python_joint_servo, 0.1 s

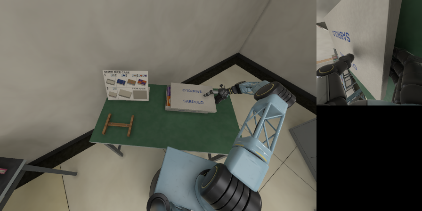R joints 24 82 20 56 24 73 47, 827 -13 82, -19 75 -63, 15 -62 -77, 90, tips 0 -56 176, 30 60 178, 0 57 178, -30 58 178. Torso joints 726. Base. Camera 7 225 1019, 52 17 -84, 32 -95 0
arm.servo_j([0.423, 1.429, 0.343, 0.981, 0.412, 1.272, 0.817])
arm.gripper.move(0.090)
arm.move_thumb(0.000, -0.056, 0.176)
arm.move_index(0.030, 0.060, 0.178)
arm.move_middle(0.000, 0.057, 0.178)
arm.move_ring(-0.030, 0.058, 0.178)
torso.move(0.726)
base.move(0.000, 0.000, 0.000)

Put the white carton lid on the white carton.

arm.servo_j([0.429, 1.442, 0.337, 0.951, 0.408, 1.290, 0.815])
arm.gripper.move(0.092)
arm.move_thumb(0.000, -0.059, 0.176)
arm.move_index(0.030, 0.057, 0.178)
arm.move_ring(-0.030, 0.059, 0.178)
